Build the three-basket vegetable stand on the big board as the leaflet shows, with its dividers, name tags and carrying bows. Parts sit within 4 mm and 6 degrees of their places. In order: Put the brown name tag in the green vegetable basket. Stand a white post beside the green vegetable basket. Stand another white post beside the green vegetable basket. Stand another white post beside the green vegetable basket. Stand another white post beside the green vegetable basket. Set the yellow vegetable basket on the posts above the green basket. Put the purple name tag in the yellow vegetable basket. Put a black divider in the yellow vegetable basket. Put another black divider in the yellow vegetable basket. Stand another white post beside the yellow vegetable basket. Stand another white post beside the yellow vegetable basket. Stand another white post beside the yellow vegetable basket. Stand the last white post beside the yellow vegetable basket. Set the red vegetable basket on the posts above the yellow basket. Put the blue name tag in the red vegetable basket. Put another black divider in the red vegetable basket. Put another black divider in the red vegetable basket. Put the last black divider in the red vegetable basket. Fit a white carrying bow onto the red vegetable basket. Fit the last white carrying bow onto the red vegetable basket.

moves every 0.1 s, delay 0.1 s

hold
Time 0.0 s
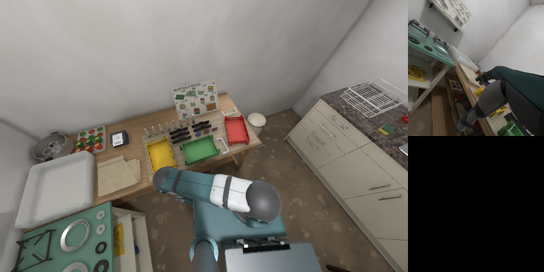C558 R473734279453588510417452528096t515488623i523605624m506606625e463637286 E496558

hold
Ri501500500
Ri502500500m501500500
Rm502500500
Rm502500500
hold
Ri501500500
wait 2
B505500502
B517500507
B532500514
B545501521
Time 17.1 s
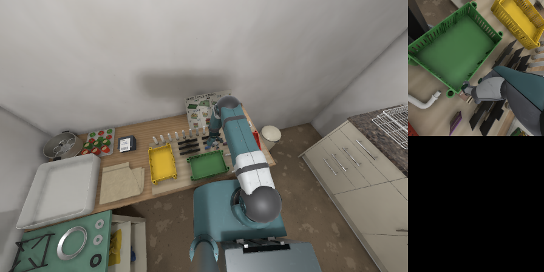C558 R527743386558580515422560481000t548554612i521542563m505541612e526605347 E496558

R503519517499498500500
R501512507500499500500
hold
hold
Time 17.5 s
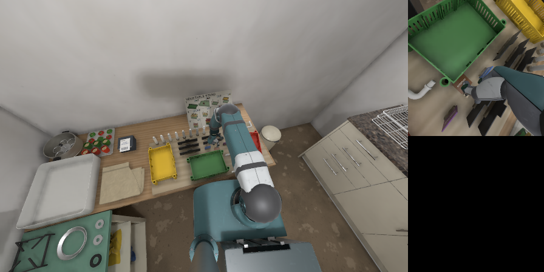C558 R528748390558580515423560480000t548554612i521542563m505541612e527613348 E496558

hold
hold
R500491501t476469512i499496527m501536513
R500483500t469449513i501520556m501550513
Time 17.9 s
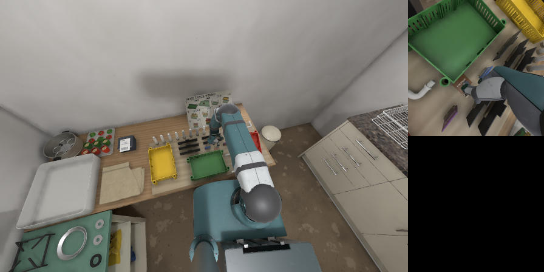C558 R528747390558580515423560480000t544548616i520538569m505549617e527612348 E496558

R503484498t478454509i503550557m502544509
R507490496t488469501i503552533m501525501
R511495493t493487499i502533507
R514498491t494494499i501515499
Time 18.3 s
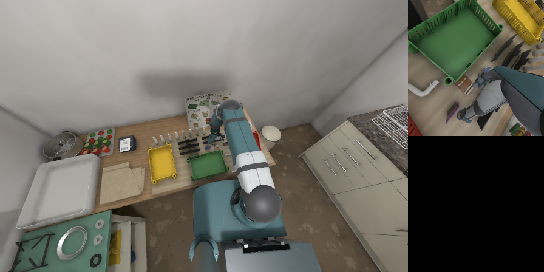C558 R531742389558580515423560480077t519500625i523588626m506595625e528606348 E496558

R516499490
R515500491
R511503493
R506505496
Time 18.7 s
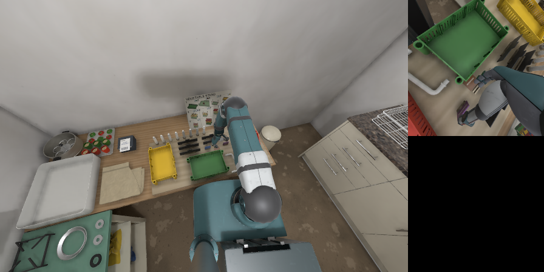C558 R536742385558580515423560480083t515498624i524596625m506596625e532604348 E496558

R502504498
hold
hold
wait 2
R500507500
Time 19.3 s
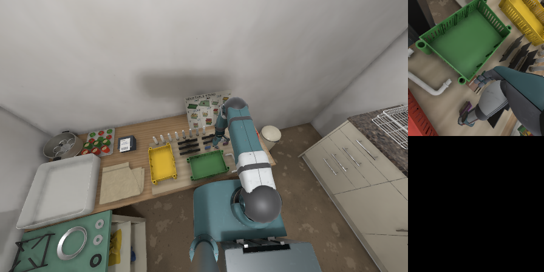C558 R537743385558580515423560480083t515498624i524596625m506596625e532604348 E496558

R500514501
R500518501
R500517501
R500514500
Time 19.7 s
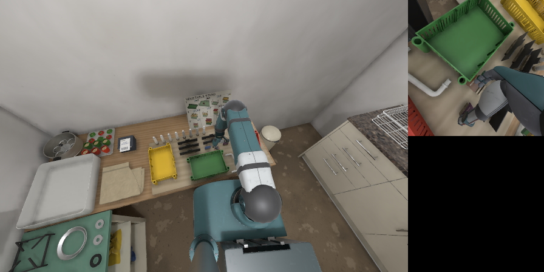C558 R537748385558580515423560480083t515498624i524596625m506596625e532609348 E496558

R500510500
R500509500
R500507500
R500505500
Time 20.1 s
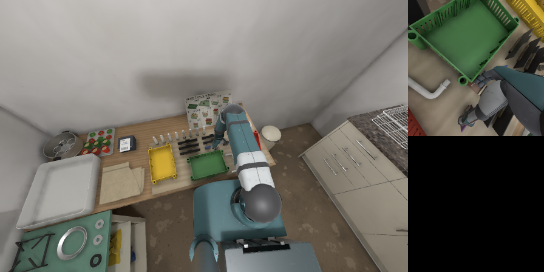C558 R537754385558580515423560480083t515498624i524596625m506596625e532615348 E496558

hold
hold
R506500501i500502500
R511500502500501500500
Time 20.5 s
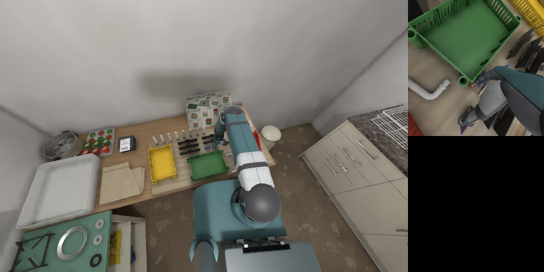C558 R537754385558580515423560480083t515498624i524595625m506596625e533616349 E496558

R514501502500502500500i500502500
R514501502500502500500i500502500
R514501502500502500500
R514501503500503500500
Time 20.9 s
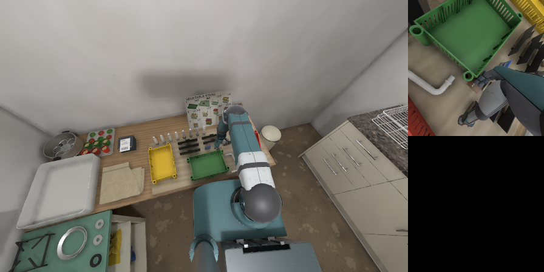C558 R543754386559580514422560482083t515498624i524596625m506596625e537616349 E496558

R514501502500503500500
R513502501500504500500
R512502500500505500500
R511501500501505500500
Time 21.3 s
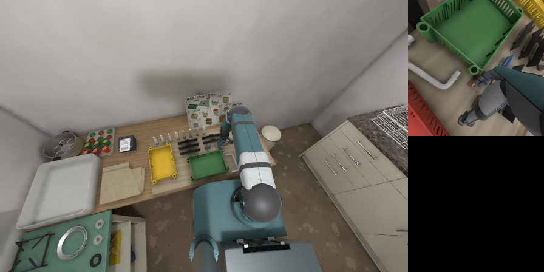C558 R548754387559580510421560486083t515498624i523596625m506596625e540616349 E496558

R511502500501504500500
R512502500500504500500
R513501500500504500500i501502500
R513501501500504500500
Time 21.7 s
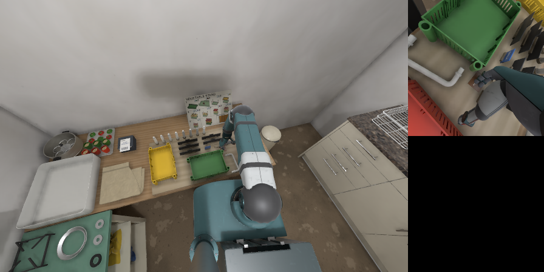C558 R553754387560580507421560491083t515498624i523596625m506596625e544616349 E496558

R514502502500503500500
R514502503500502500500
R514502503500502500500i500501500
R515502503500502500500
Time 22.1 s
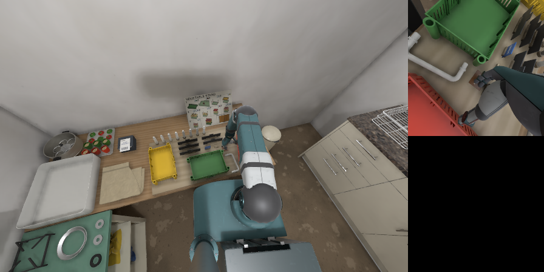C558 R557754387560580504420560494084t515498624i524597626m506596625e546617349 E496558

R514502503500502500500
R514502503500502500500
R515502503501502500500i500501499
R515502503501502500500
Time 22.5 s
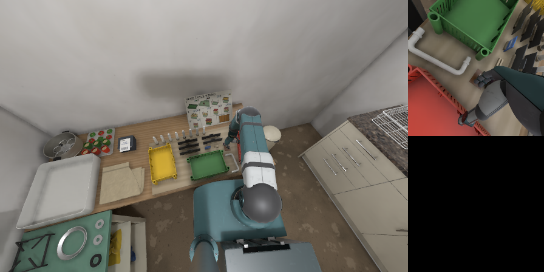C558 R564754389560580502420560496083t515498624i524596626m506596625e551619348 E496558

R514502504500502500500
R514500504500502500500
R511496502i500502500
R507491501
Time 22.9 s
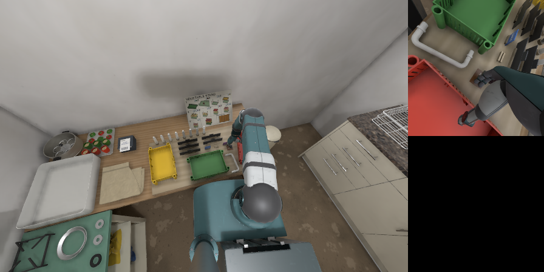C558 R570754390560580501420560499084t515498624i524597625m506596625e554619348 E496558

R503484501i500499500
R501480501
R500479500
R500481500
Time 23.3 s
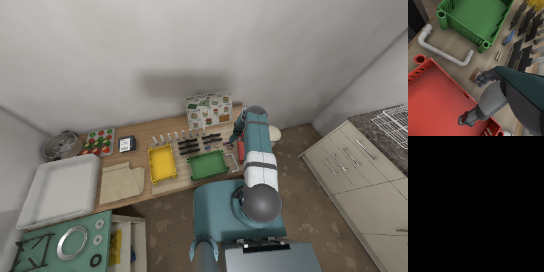C558 R571747390560580501420560499083t515498624i524596625m506596625e555611348 E496558

R500488500
hold
hold
hold
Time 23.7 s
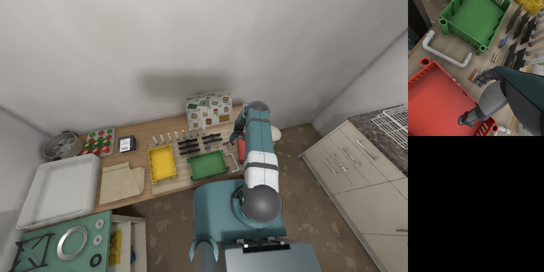C558 R571743390560580501420560499083t515498624i524596625m506596625e555608348 E496558

hold
R496505500500497500500
R491510499500493500500
R488514499500491500500
R489514499500492500500
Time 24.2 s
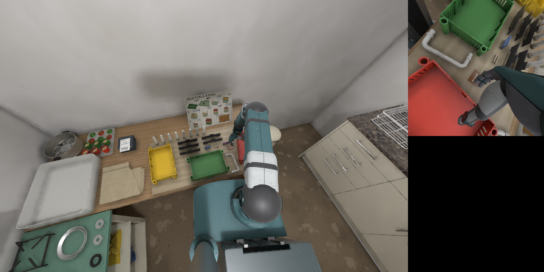C558 R569745390560580504420560495083t515498624i524596625m506596625e554610348 E496558

R492516499500494500500
R496517499
R499514500500499500500
R500510500
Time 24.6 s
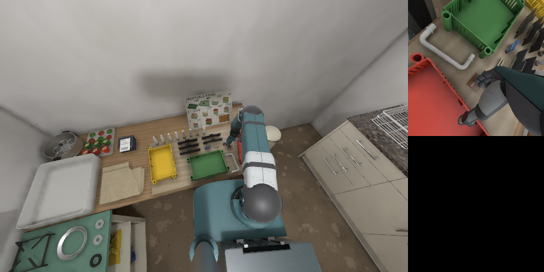C558 R565752390559580509421560488083t515498624i524596625m506596625e551616348 E496558

R501507499501501500500
R503503500501502500500
R505502500500503500500i500502500
R505502501500504500500
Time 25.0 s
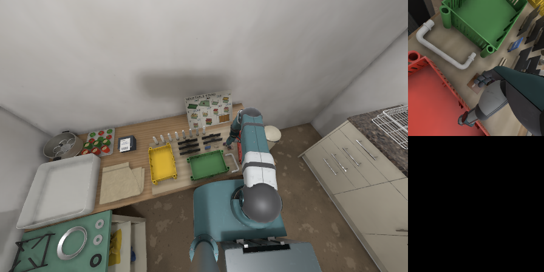C558 R566755390560580508421560489082t515498624i524594625m506596625e552619348 E496558

R505502501500504500500i500503500m500501500
R505502500500504500500
R505502499500504500500i500504500
R505502500500504500500
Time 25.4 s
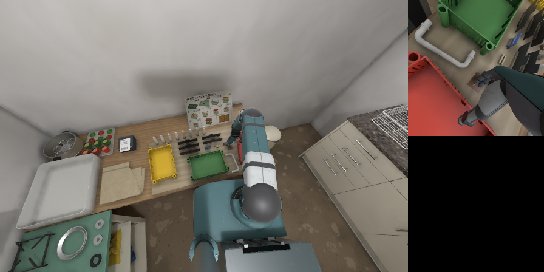C558 R568754390560580505420560493082t515498624i524594626m506596625e553620348 E496558

R505502500500504500500i500505500
R506503500500504500500i500505499
R506503500500504500500
R506503499500504500500i500505499
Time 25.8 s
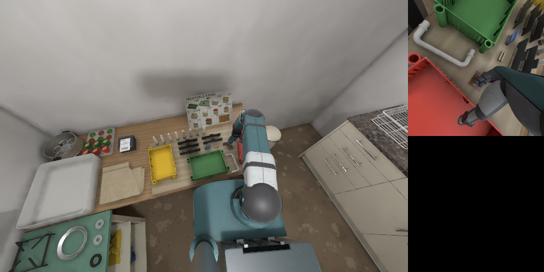C558 R569754390560580501420560498083t515498624i523595626m506597625e554620348 E496558

R505503499501504500500i501506499
R505502500501504500500
R505501500500504500500
R504498500500503500500
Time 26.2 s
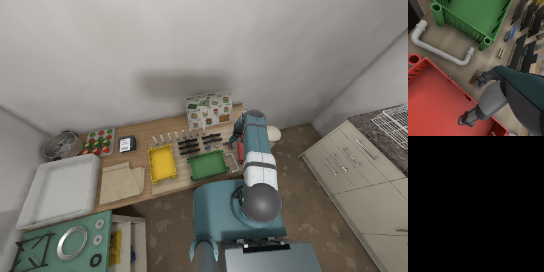C558 R572754390560580498420560503084t515498624i524597626m506597625e556620348 E496558

R503489499i500504499
R501479499500501500500i500501499
R500474500i500497500
R500476500i500496501
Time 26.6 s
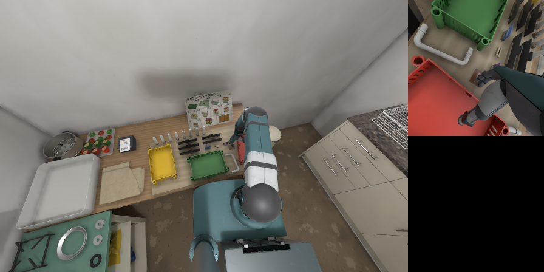C558 R572748390560580496420560505086t515498624i524600625m506597625e556612348 E496558

R500486501
hold
R500500500
hold
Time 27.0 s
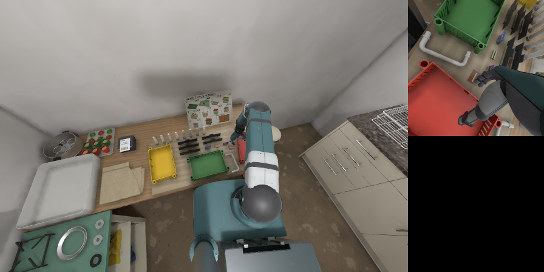C558 R572743390560580496420560505084t515498624i524597626m506597625e556609348 E496558

hold
Rt500499500i499500500m500499500
Rt500497500i497503500m499486498
Rt500494499i495506499m499460483
Rt500492499i493507498m499454464
Rt500493499i494506498m501466454
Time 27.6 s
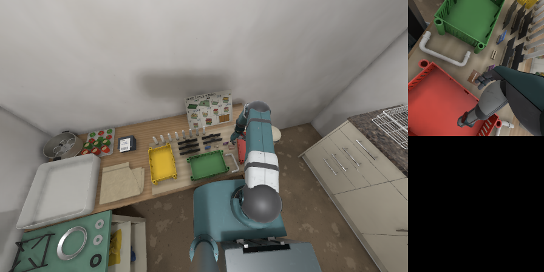C558 R572743390560580496420560505076t515493624i520601625m505567615e556609348 E496558

Ri498503499m500486468
Ri498501500m501496486
Ri499500500m501499496
hold
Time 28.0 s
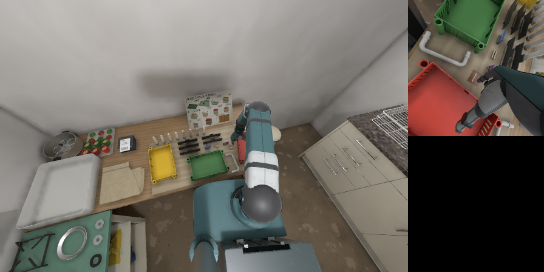C558 R572743390560580496420560505072t515488623i516606624m506544576e556609348 E496558

Rm500500499
hold
R500499500t500508502i500492502
R499494500501503500500t500516501i500483499
R498489500503506500500t500515500i500484498
R498489500504508499500t500510496i500488491
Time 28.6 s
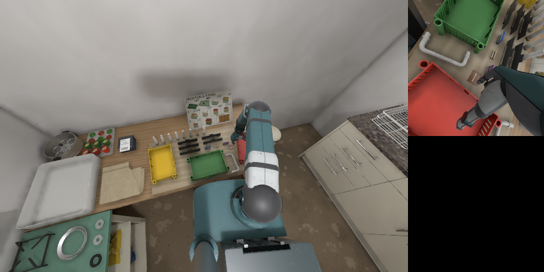C558 R572741390560580495421560508053t515499625i515592625m506543575e556606347 E496558

R498493500504509500500t500508491i501490485
R498496501505510500500t500511484i500496492
R497498500505510500500t500507488i500497492
R497498500505509500500t500504492
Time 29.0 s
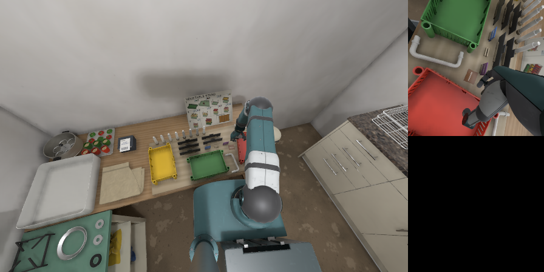C558 R571739390560580492423560524034t516513612i516581612m506543575e556602347 E496558

R498499500504509500500t499500501i500496497m500500499
R498501501504510501500t500500499i500500499
R498502500505510501500
R497501500505509501500i500501500
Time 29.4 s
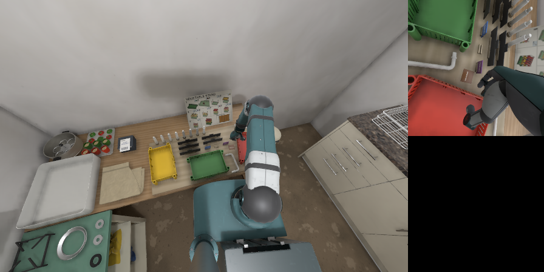C558 R570739390558581489427557538031t515514609i516578608m506544574e555601347 E496558

R497501500505509501500
R498502500505509501500
R498502501505509501500
R498502500505509502500
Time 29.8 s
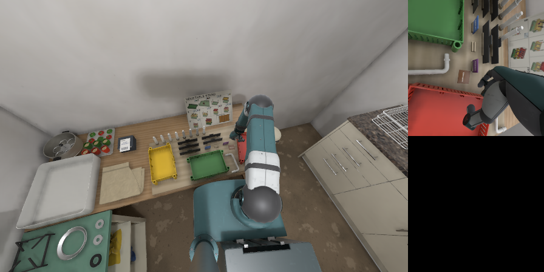C558 R569739390555583487433553552032t516515608i516579608m506543574e555600347 E496558

R497502500505510502500
R498502500505510502500
R498503500504509502500
R498503500504509502500
